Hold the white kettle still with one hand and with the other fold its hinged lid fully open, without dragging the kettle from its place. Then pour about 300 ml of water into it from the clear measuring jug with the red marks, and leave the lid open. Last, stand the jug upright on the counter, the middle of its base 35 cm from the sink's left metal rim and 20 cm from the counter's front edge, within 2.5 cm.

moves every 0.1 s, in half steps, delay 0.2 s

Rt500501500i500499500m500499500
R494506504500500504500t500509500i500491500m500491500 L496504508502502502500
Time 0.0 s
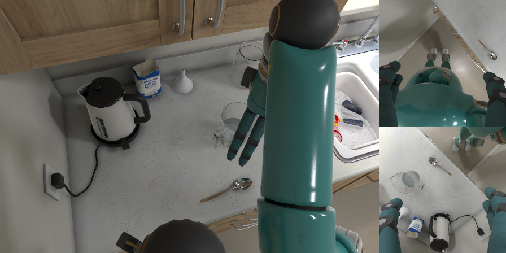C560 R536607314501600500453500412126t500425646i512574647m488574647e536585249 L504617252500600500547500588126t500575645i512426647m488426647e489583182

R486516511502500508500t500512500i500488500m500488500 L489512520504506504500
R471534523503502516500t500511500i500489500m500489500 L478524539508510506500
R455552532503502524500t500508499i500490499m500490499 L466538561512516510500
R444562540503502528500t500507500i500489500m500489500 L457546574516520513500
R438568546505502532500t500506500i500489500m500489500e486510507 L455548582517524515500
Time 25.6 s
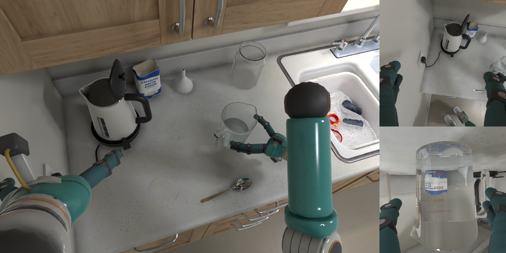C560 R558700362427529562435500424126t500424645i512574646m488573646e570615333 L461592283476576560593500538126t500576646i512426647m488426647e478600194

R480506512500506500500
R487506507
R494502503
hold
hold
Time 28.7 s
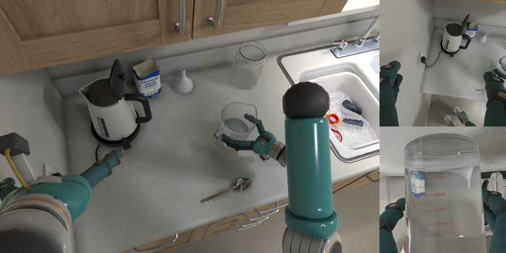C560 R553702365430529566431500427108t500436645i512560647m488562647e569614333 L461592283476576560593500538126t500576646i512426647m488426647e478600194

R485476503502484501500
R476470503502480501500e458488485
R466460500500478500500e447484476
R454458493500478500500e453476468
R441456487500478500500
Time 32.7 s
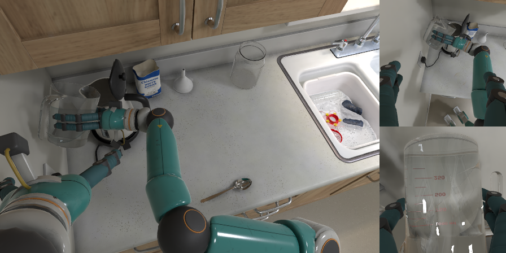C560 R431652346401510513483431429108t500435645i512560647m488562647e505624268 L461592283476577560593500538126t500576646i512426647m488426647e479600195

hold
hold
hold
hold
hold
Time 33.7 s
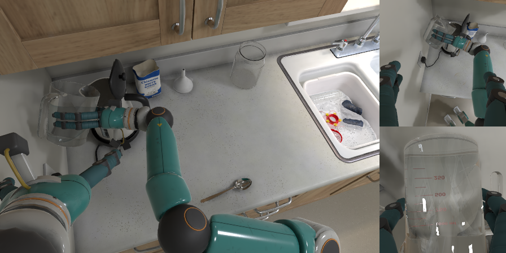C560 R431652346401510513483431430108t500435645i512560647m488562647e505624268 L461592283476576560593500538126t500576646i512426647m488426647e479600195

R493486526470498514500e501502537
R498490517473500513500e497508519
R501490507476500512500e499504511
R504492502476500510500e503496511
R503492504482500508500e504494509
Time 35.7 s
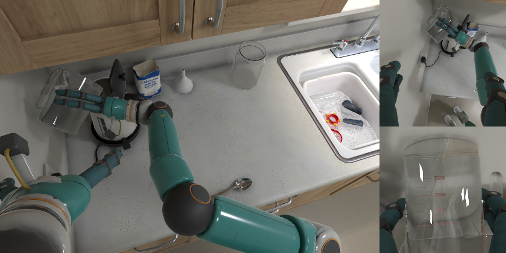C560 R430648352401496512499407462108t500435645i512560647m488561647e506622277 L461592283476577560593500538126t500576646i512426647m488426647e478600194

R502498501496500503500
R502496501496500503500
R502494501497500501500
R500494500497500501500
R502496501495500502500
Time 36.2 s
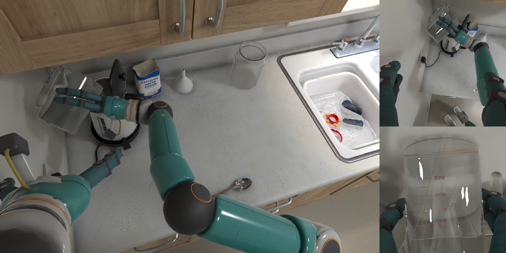C560 R431647353401495512500406465108t500435645i512560647m488561647e507621278 L461592283476577560593500538126t500576646i512426647m488426647e478600194

R502496501
R502496501496500503500
R502496501496500503500
R502496501
R502494501497500501500
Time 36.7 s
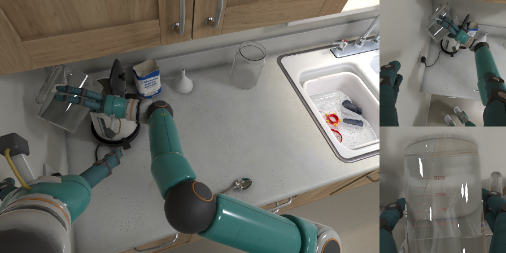C560 R431646353401494512502405468108t500435645i512560647m488561647e507621279 L461592283476576560593500538126t500576646i512426647m488426647e478600194

R499494502496500503500
R500496500495500502500
R502498501495500502500e497504496
R502496501496500503500e494510499
R500496500496500503500e492512494
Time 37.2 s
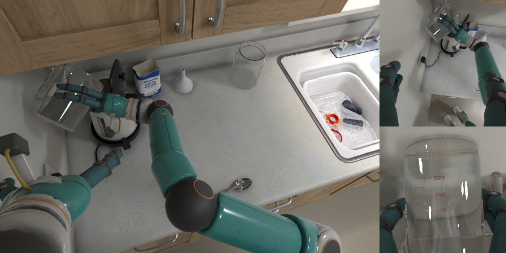C560 R431645353401493513503404472108t500435645i512560647m488561647e507621279 L461592283476576560593500538126t500576646i512426647m488426647e478600194

R502494501e492512494
R502496501497500501500e497504496
R502498501495500502500
R501496503
R500496500497500501500
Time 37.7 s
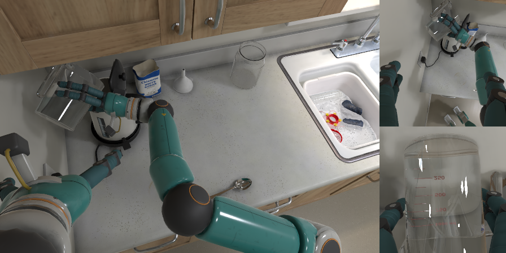C560 R431645354401492513505403474108t500435645i512560647m488561647e506622278 L461592283476577560593500538126t500576646i512426647m488426647e478600194

R499502497505500498500
R497508494514500494500
R496516491524500490500
R495520488530500486500
R497518489533500486500
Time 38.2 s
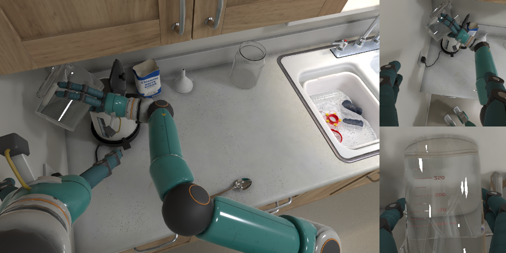C560 R431646353401494512501406466108t500435645i512560647m488562647e505624277 L461592283476576560593500538126t500576646i512426647m488426647e478600194

R497514489533500486500
R498510487533500486500
R501510485531502485500
R507510479531502485500
R510508476529500488500
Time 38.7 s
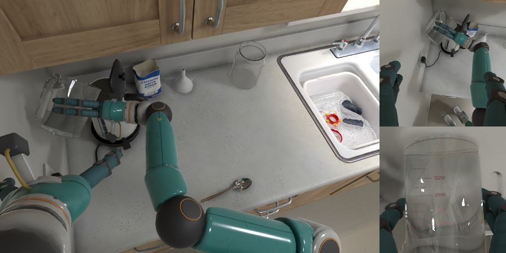C560 R430651350401505512488421440108t500435645i512560647m488562647e502629271 L461592283476577560593500538126t500576646i512426647m488426647e478600194

R507504483517500493500
R503502495
hold
hold
hold
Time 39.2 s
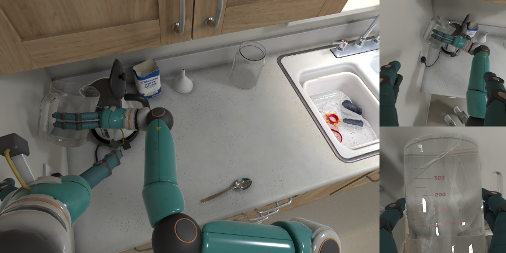C560 R431652346401510514483431430108t500435645i512560647m488562647e502631266 L461592283476577560593500538126t500576646i512426647m488426647e478600194

R503502495504500497500
R505508491509500496500
R507512488515500492500
R509518482521500491500
R514522478526500489500
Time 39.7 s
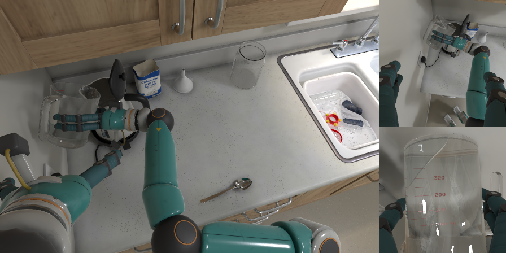C560 R432653345402512514482435427108t500435645i512560647m488562647e501632263 L461592283476576560593500538126t500576646i512426647m488426647e478600194

R517526477530500486500
R519526476531500485500
R520526479531500485500
R531524485530498486500e499520472
R547520493526498489500e500510482
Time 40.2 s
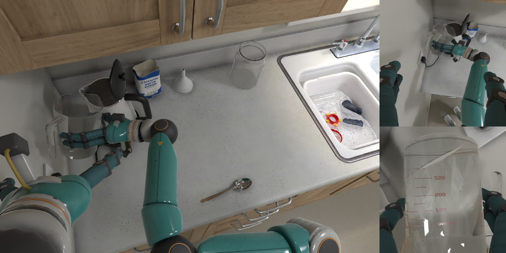C560 R437660339404520518475459412108t500435645i512560647m488562647e500639254 L461592283476577560593500538126t500576646i512426647m488426647e478600194

R566514503520496492500
R581512509517494493500
R593508518514494494500
R602508520512492495500e498478546
R606506522511492497500e509448568
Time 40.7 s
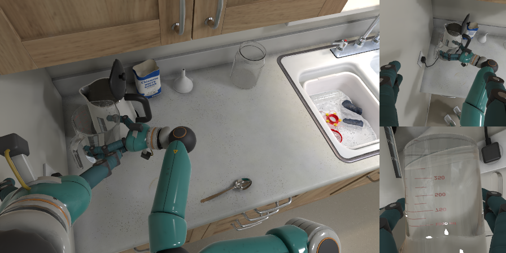C560 R453665339405525519476481405108t500435645i512560647m488562647e499641255 L461592283476576560593500538126t500576646i512426647m488426647e478600194

R608504523511492497500e520426578
R606508522511492497500e528426583
R607508521511494497500e539426589
R604522517506498497500e545436590
R603520514505500498500e556436591
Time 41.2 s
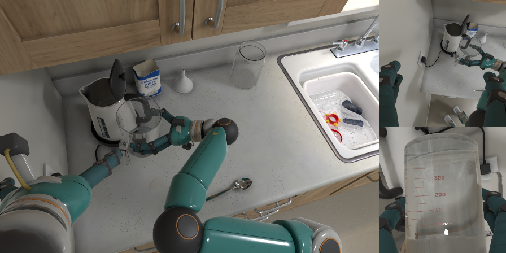C560 R485668345405527516482494402108t500435645i512560647m488562647e505624275 L461592283476577560593500538126t500576646i512426647m488426647e478600194

R603528512504502497500e564444593
R603534507504504497500e575452594
R601536506503504499500e584460597
R599538505501506498500e597468595
R603538507501506498500e611472593
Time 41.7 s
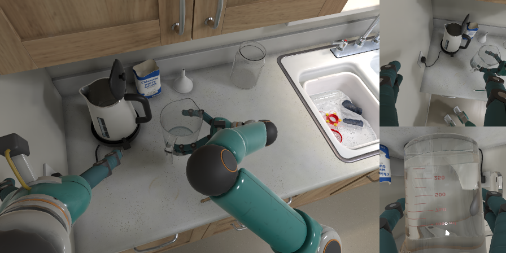C560 R513676347406528518480497402108t500435645i512560647m488562647e523610301 L461592283476577560593500538126t500576646i512426647m488426647e478600194

R601536506503506499500e622480585
R601540506501506498500e613500578
R597540504501506498500e587526571
R590540505e573538564
R581538505501504498500e586528548
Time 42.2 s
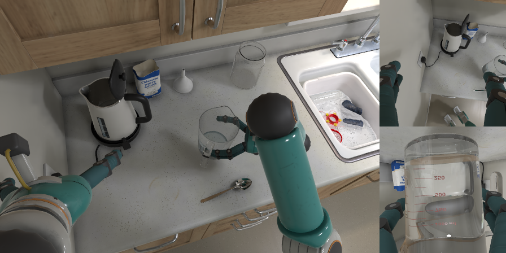C560 R540687348407528524475499403108t500435645i512560647m488562647e553609324 L461592283476576560593500538126t500576646i512426647m488426647e478600194

R566540503e580526538
R551540502500502500500
R533538502500502500500
R517532502
R508524502
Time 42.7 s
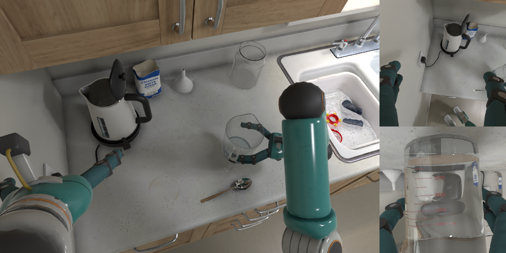C560 R556697349408528526473499404108t500435645i512560647m488562647e571617335 L462592283476576560593500538126t500576646i512426647m488426647e478600194

R504516500
R503510499
R500506500
hold
hold
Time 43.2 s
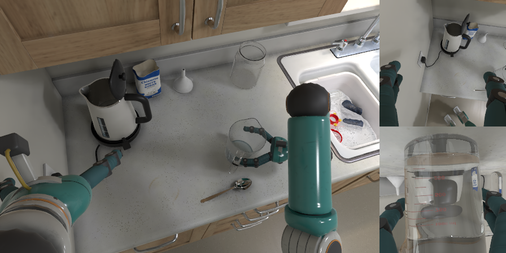C560 R558702349408528526473499404108t500435645i512560647m488562647e575620337 L461592283476576560593500538126t500576646i512426647m488426647e478600194

Rt500522503i500480502m500479502
Rt500507501i500493501m500493501
Rt500499500i500501500m500501500
Rt500498500i500502500m500502500
Rt500498500i500503500m500503500
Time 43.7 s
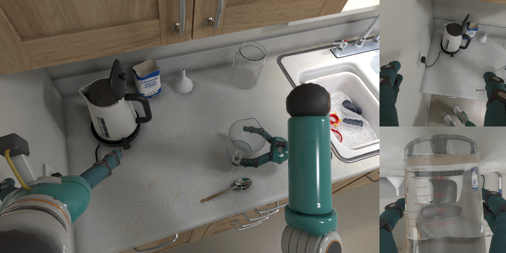C560 R558702349408528526473499404110t500434645i512560647m488562647e575620337 L461592283476576560593500538126t500576646i512426647m488426647e478600194

Rt500497500i500504500m500504500
Rt500492500i500511500m500509500
Ri500509500m500508500
Rt500496501i500507500m500506500
hold
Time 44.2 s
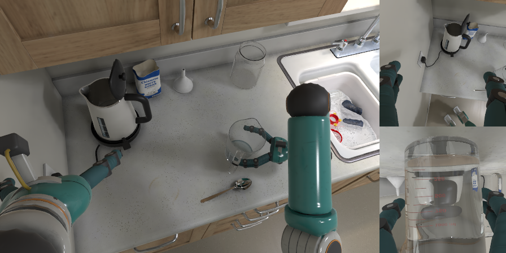C560 R558702349408528526473499404126t500427645i512570647m488570647e575620337 L461592283476576560593500538126t500576646i512426647m488426647e478600194

hold
hold
hold
hold
hold
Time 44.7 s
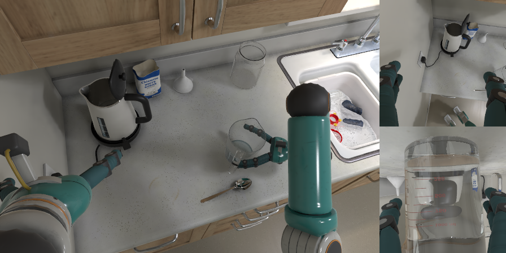C560 R558702349408529526473499404126t500425646i512574647m488574647e575620337 L461592283476576560593500538126t500576646i512426647m488426647e478600194

hold
hold
R501500498
R505500498
R516500495
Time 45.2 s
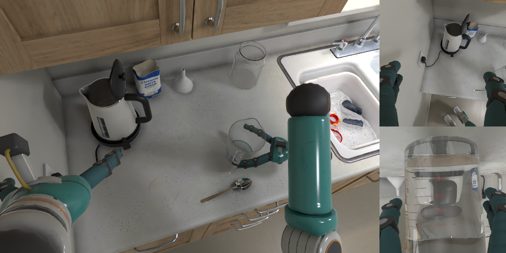C560 R558702349408529526473499404126t500425646i512574647m488574647e575620337 L461592283476576560593500538126t500576646i512426647m488426647e478600194

R527498492
R542492489499500497500
R553488485499500493500
R559478484496500486500e496492495
R560468482494500481500e491476486
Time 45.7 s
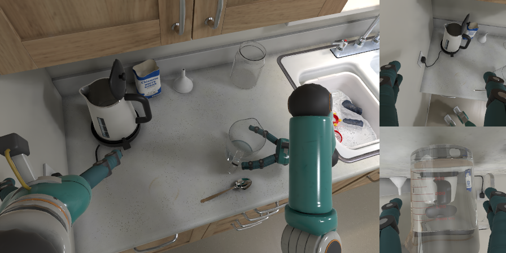C560 R567700346409531526472500404126t500425646i512574647m488574647e577622338 L461592283476576560593500538126t500576646i512426647m488426647e478600194

R551456484493500476500e470468480
R541450488492500473500e457464475
R527458492493500478500e463468476
R516470495496500486500e479474480
R507486499499500493500e490486488
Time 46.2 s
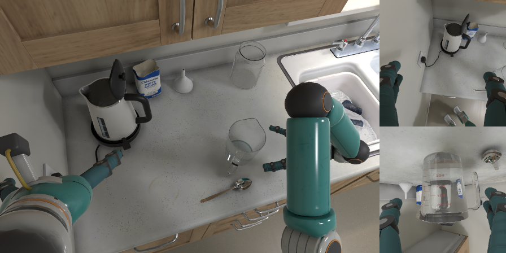C560 R579691343417550524472499404126t500425646i512574647m488574647e569614332 L461592283476576560593500538126t500576646i512426647m488426647e478600194

hold
hold
hold
hold
hold
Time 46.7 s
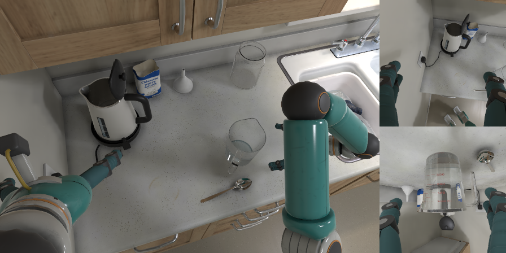C560 R580688343419554524472500404126t500425646i512574647m488574647e568612331 L461592283476576560593500538126t500576646i512426647m488426647e478600194

hold
hold
hold
hold
hold
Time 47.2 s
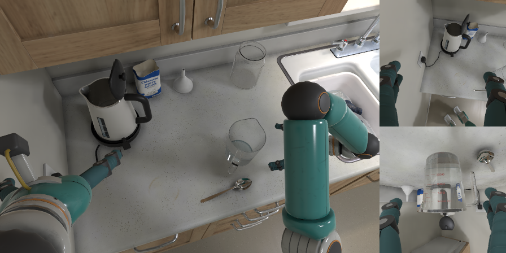C560 R580688343419554524472500404126t500425646i512574647m488574647e568612331 L461592283476576560593500538126t500576646i512426647m488426647e478600194

hold
hold
hold
hold
hold
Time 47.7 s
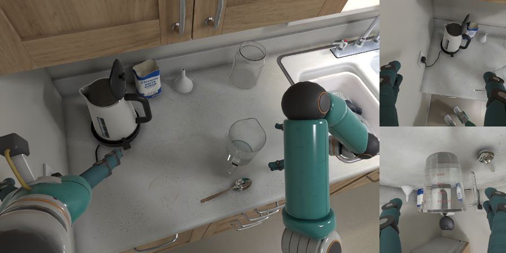C560 R580688343419554524472500404126t500425646i512574647m488574647e568612331 L461592283476576560593500538126t500576646i512426647m488426647e478600194

hold
hold
hold
hold
hold
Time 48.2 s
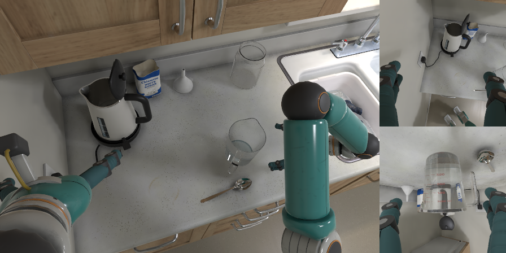C560 R580688343419554524472500404126t500425646i512574647m488574647e568612331 L461592283476576560593500538126t500576646i512426647m488426647e478600194

done
